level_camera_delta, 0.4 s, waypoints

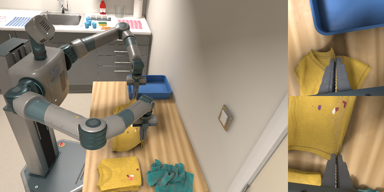R 69 927 817, 1 100 0, 99 -1 13, 3. L 14 927 1198, 0 100 0, 99 0 12, 4. Base. Camera 1798, 5 61 79, 100 -8 0

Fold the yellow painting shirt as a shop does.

R494425498500500500497 L496426499500500500499
